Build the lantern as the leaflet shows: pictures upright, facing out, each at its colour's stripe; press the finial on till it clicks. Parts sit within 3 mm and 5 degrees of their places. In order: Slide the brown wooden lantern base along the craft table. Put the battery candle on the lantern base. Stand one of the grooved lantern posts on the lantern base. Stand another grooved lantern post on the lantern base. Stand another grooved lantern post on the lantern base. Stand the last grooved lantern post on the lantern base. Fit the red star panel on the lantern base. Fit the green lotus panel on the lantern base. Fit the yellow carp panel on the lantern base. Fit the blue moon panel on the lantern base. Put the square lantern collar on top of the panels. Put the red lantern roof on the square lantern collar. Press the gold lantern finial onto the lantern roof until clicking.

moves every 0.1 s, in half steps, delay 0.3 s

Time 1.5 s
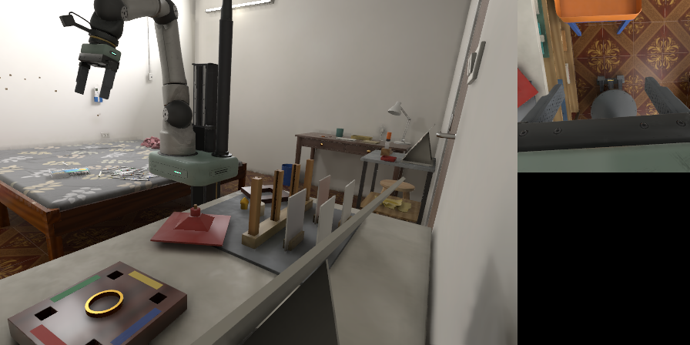C514 R385502443481596481415494552110e403421541

hold
B500500503
B501500509
B503500519
B505500529
B506500537
B507500545
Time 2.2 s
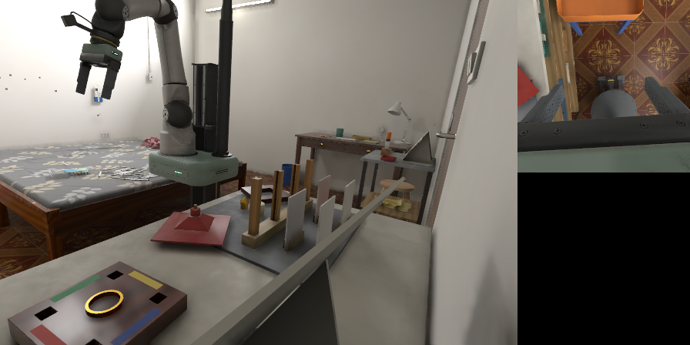C514 R388502441482596480414494550110e403421540

B508499553
B509498561
B511498566
B512498571
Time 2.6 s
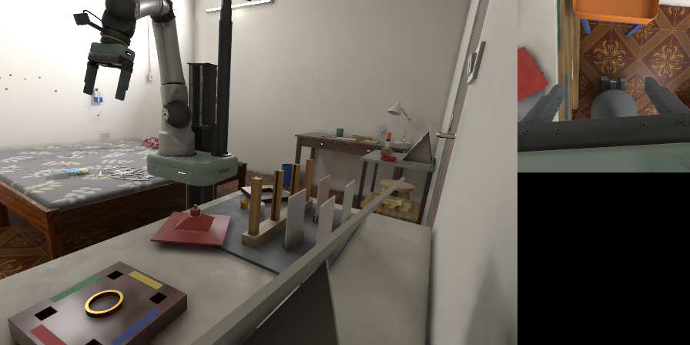C514 R401502435484596478408494538110e402421535

B512497575
B512496578
B512495579
B512494579
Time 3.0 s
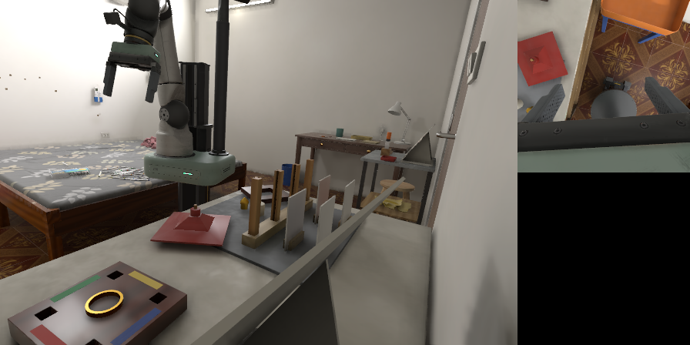C514 R421502429489596475402494517110e402421527

B512494579
B511493578
B510492575
B509493571
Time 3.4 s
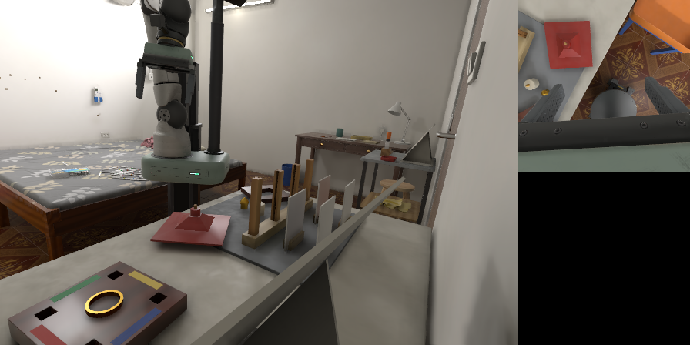C514 R445502428496596473400494493110e402421518

B508493566
B507493559
B506494552
B504494545
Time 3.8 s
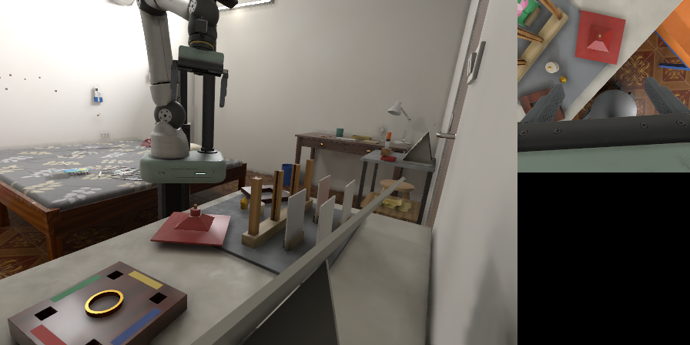C514 R464502433502596473405494471110e403421512

B503495537
B503497528
B502498519
B500499510
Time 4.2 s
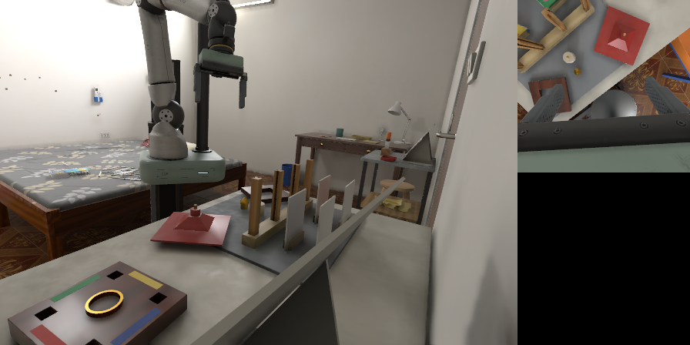C514 R475502439506596473410494458110e403421508

hold
hold
hold
hold
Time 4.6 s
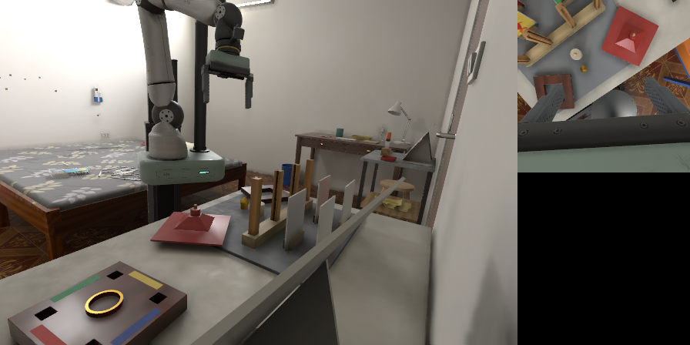C514 R478502441507596474411494454110e403421507

hold
R500502496
R496510482496506498500
R490522462492512496500
R485534438486520494500
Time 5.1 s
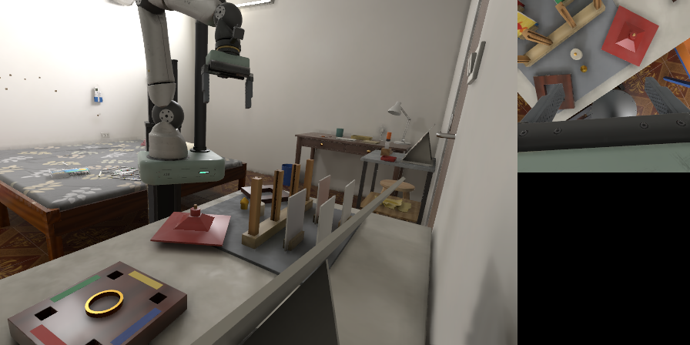C514 R478502441507596474411494454110e404421507

R483542422482524492500
R481546414480526492500
R479548410480528492460
R477548408480528494500
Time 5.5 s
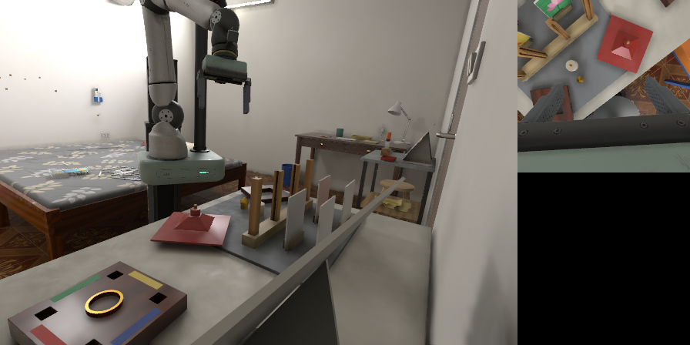C514 R476508430507594466406494465110e412421509

R475548406480530496500
R475550406480530496500
R475550406480530498500
R475550408480530498500
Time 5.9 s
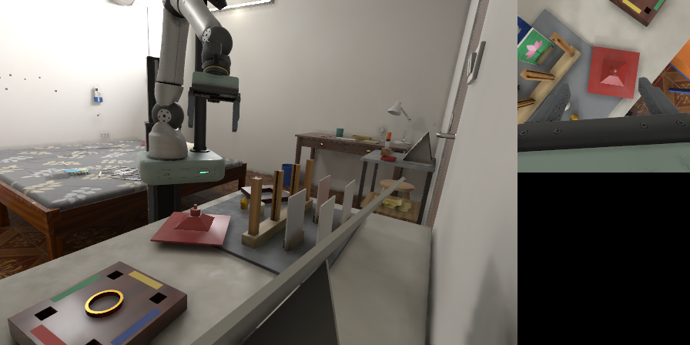C514 R471518411503588452401495486070e435423508

R475550410482530500500
R475550410484530500500
R475550410484528502500
R475550410484528502500e587588439
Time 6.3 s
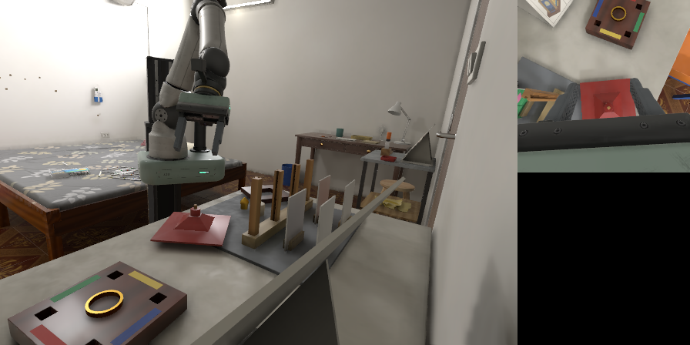C514 R465529390491580441401497510070e458434498

R475550410486530502500
R475550412486530504500
R473550412488530504500
R475550414488530504500
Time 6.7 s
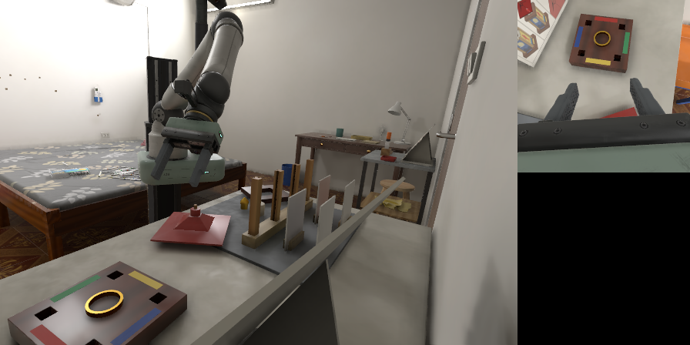C514 R459540370476573436405498532070e476452483

R473550414488530504500
R475548416490528504500
R477546422492526504500
R481538440494522502500
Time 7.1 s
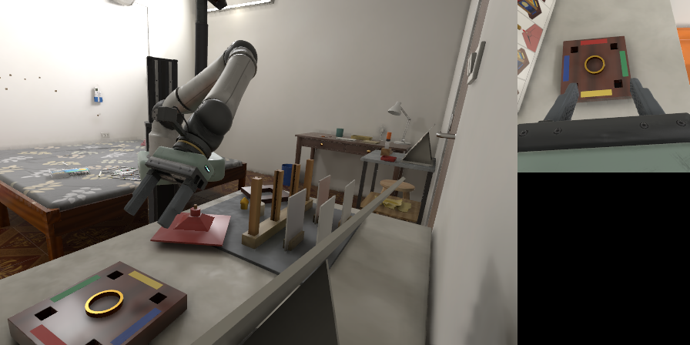C514 R453551351459566437415499553070e485476468

R488528458496514502500e488566460
R494512478498506502500
hold
hold
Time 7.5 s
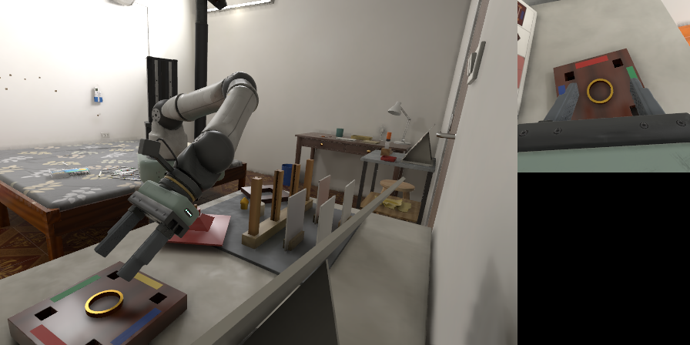C514 R448560336447562443427500568070e483496454

hold
R496518496
R494534492
R496542494
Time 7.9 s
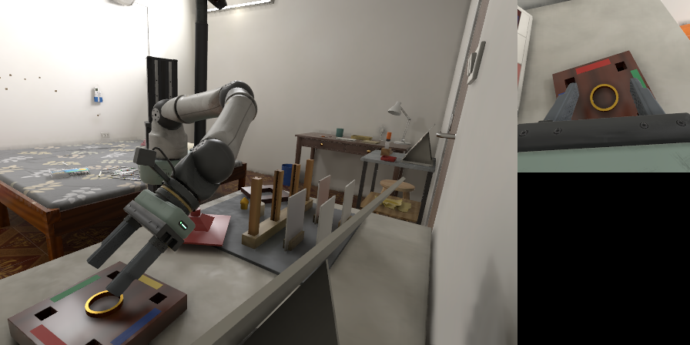C514 R448561334445562443428500569070e483497454

R500534498
R500520500
hold
R500500500
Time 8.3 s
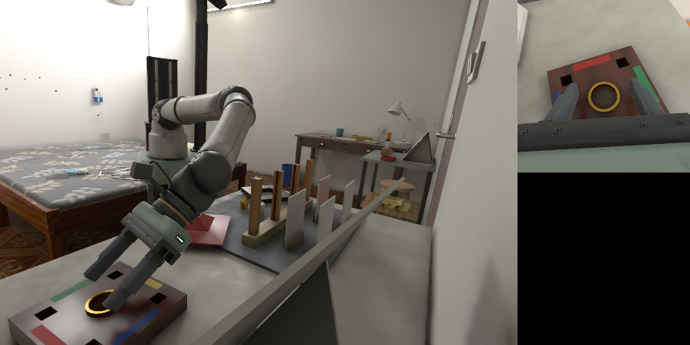C514 R447568333445562443428500569070e482502452

R500500500500500500460
R500500500500500500460
R500500500500500500460
R498500500500500500460
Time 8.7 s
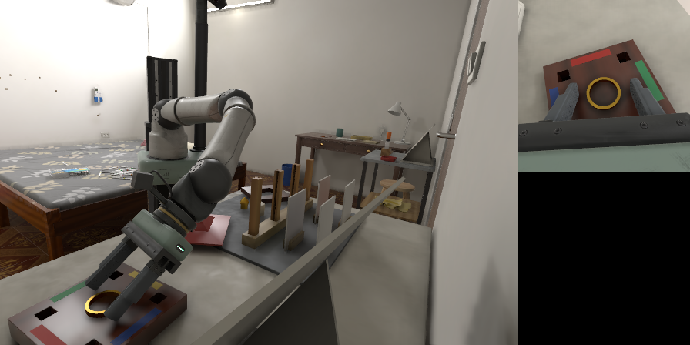C514 R447570333445562443428500569069e482503452

R498500500500500500490
R500500502500492500490
R502500506500484500490
R504500510500476500500
R506500512500470500500
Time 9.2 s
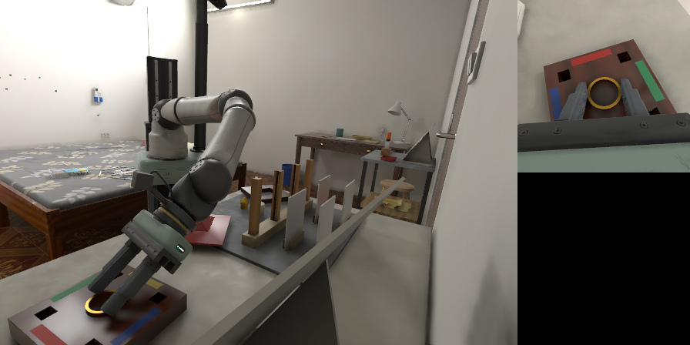C514 R447570333446562443427500569045e482502452

R508500512500470500500
R506500510500474500500
R504500508500476500500
R504500508502474500500
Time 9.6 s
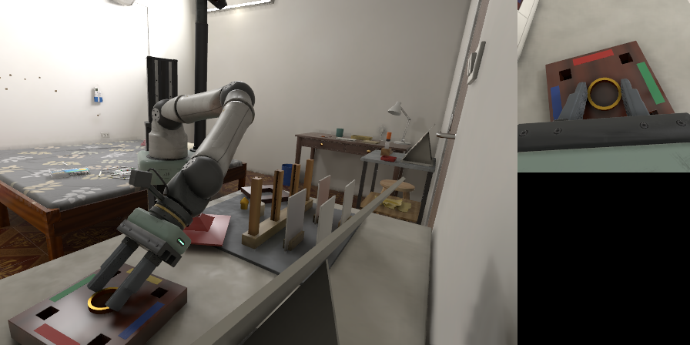C514 R448570335457561434416500555045e483494455

R506500510502474500500
R506502510500476498500
R504502508500476498500
R502502508500474500500
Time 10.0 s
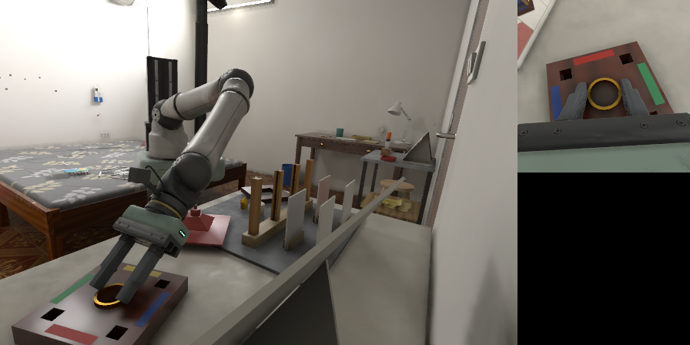C514 R449569337469562427408499539046e480485456

R504502508500476500500
R504502508502476500500
R504502510502474500500
R506502512500472500500e450460483
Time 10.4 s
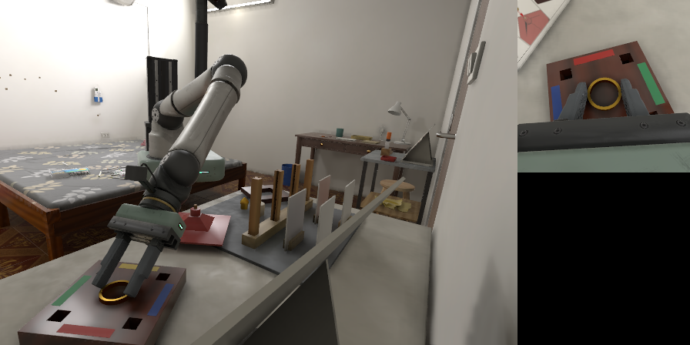C514 R449569339483561423403500522046e475478454

R506502512502474500500
R504502510502476500500
R504500508500474500500
R504500510502472500500
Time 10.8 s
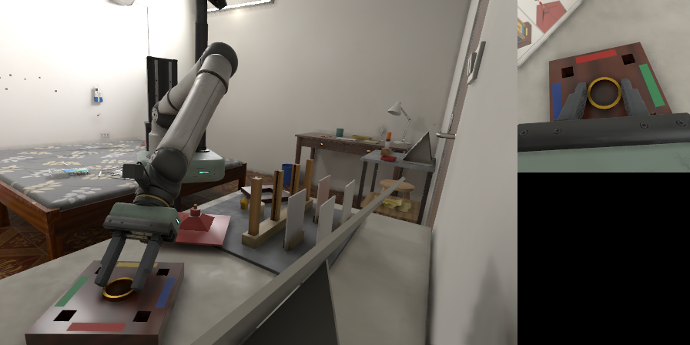C514 R450569341496561421400500505046e466470451

R506502510502476500500
R504504504500480500490
R506504506500478500464
R506504504502484500500
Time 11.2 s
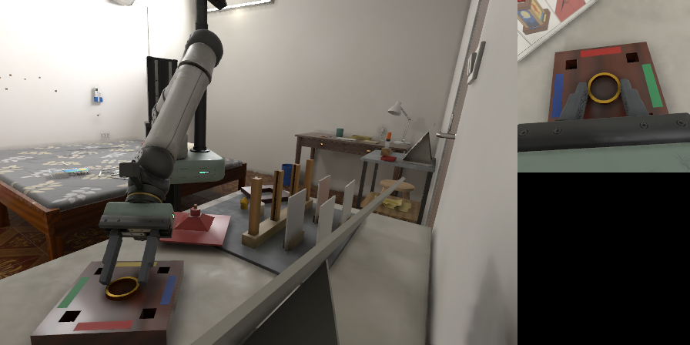C514 R451569344511561422401500486035e456465448

R498502494500508500500
hold
hold
hold
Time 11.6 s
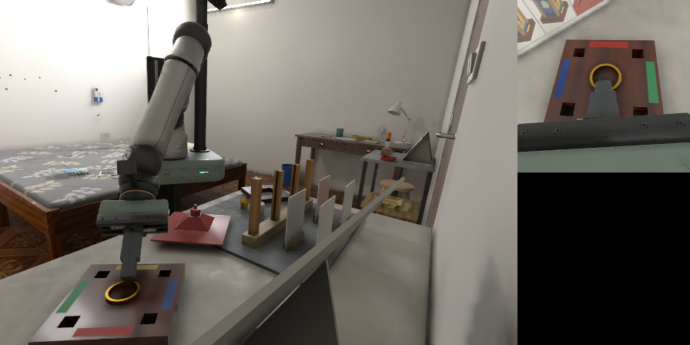C514 R452569345519561423403500475000e454464447

hold
R498490496500502500540
R498482496500504500540
R498484494502512500540
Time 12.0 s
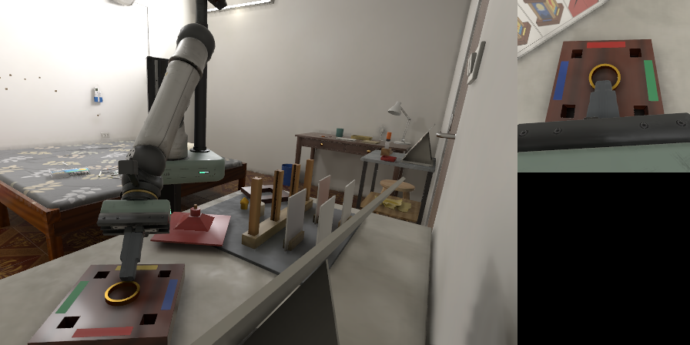C514 R451569345516561422402500479000e454464448

R500496490504518500540
R500502486504520500500
R498502484504522500500
R500500484504524500500
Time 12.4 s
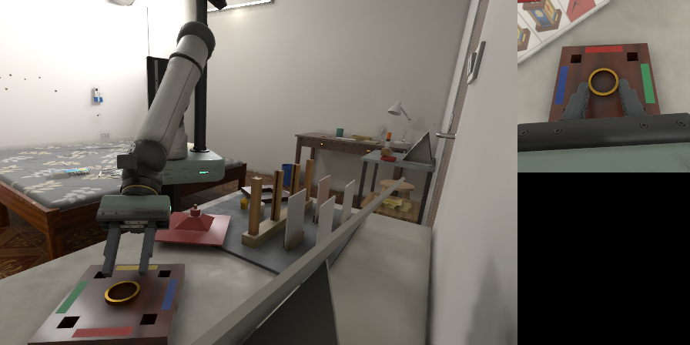C514 R451566343511562422401500485054e456463449

R500500486504524500500
R502502486502520500500
R502504488502518500500
R500514492502514500500
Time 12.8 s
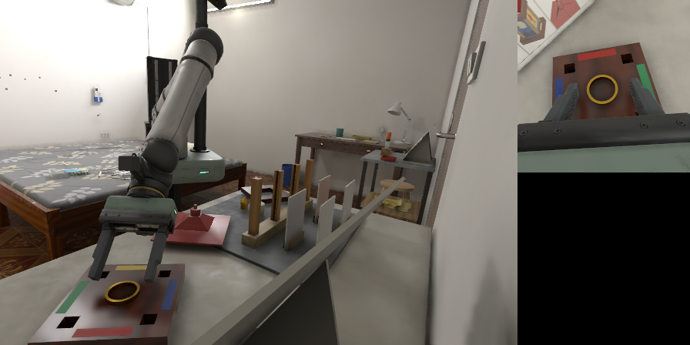C514 R451567340498565424400500503070e462467451

R500520496
R498516498
hold
hold
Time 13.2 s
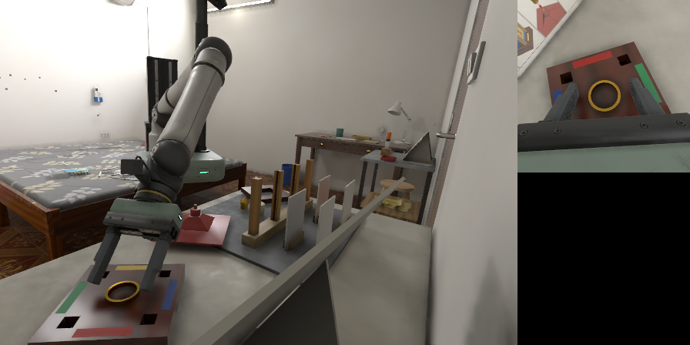C514 R451569338490566425401500514070e467473450

R500502500
R500504500500500500460
R502502500500500500460
R502502500500500500460
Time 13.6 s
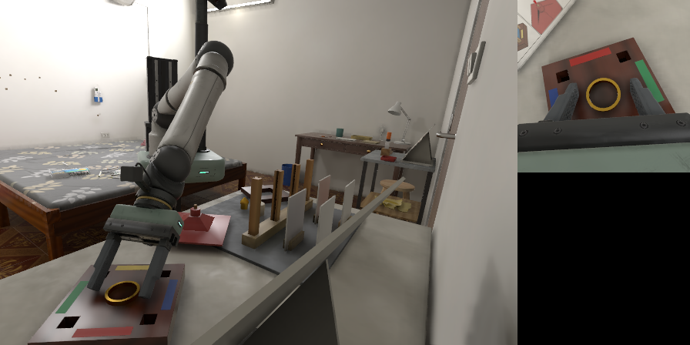C514 R451570338490566425401500514070e467473450

R500502500500502500490
R500502502500500500490
R500502504502494500490
R500502508502486500500
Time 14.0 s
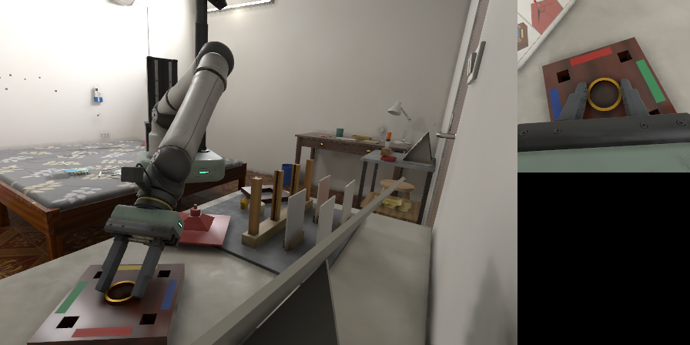C514 R451570338489565425401500514045e468474450

R502502510500478500500
R504502512500474500500
R504502512502476500500
R504502512502476500500
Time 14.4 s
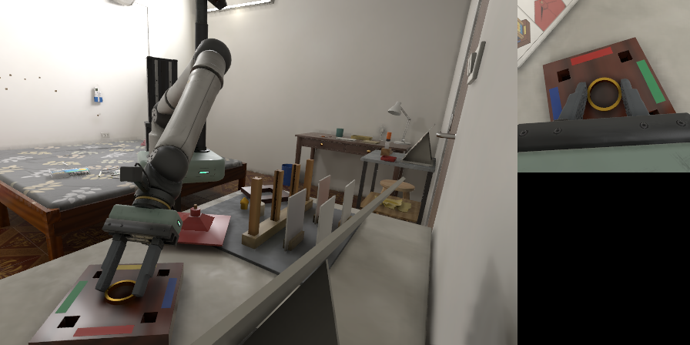C514 R452570339495565425400500506045e464471449

R504502510500476500500
R504502510500476500500e450480485
R504502510500476500500
R502502512500476500500
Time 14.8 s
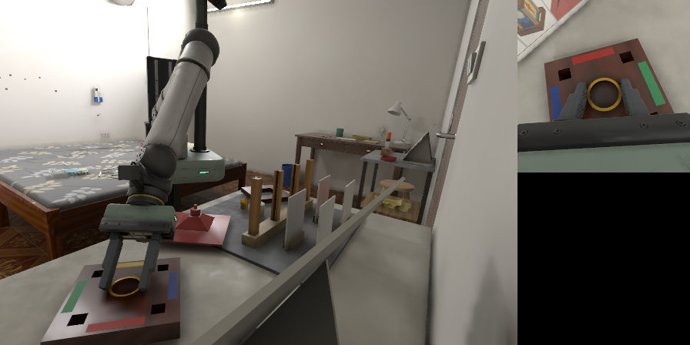C514 R452570341507565425400500491046e456466447

R504502512502476500500
R502502510502478500500
R502502510500476500500
R502502510500476500500
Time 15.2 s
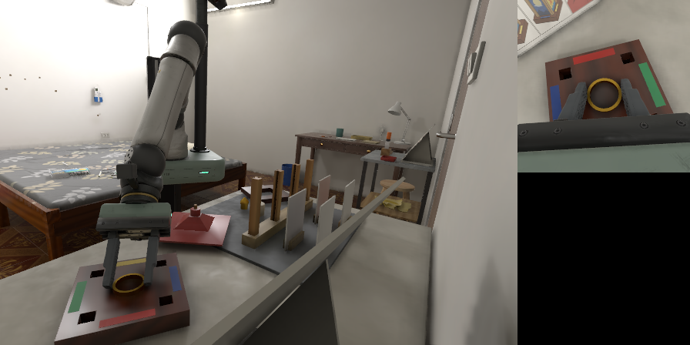C514 R453570343519566427403500475046e447463445

R502502512500476500500
R502502512500476500500
R502502510500478500500
R502502510500478500500
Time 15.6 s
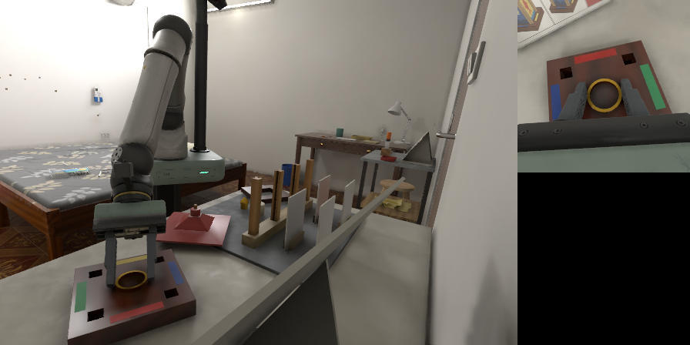C514 R453570345530566431408500460046e439461443

R504502512500476500500
R502502512502474500500e460500490
R502502510502476500500e464502490
R502502510500478500500
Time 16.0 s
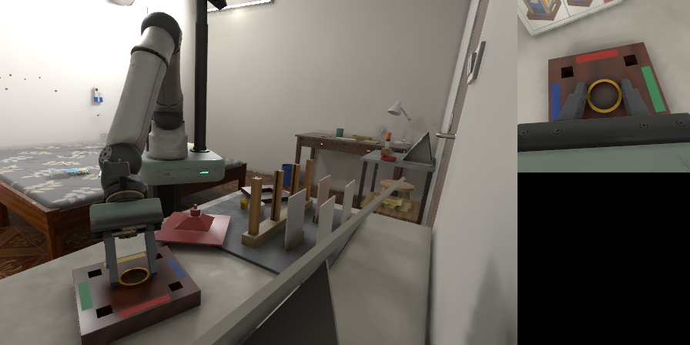C514 R454570347540565436415500447046e433461441

R502502512500478500500
R502502512500476500500
R502504510500476500500
R502504512500476500500
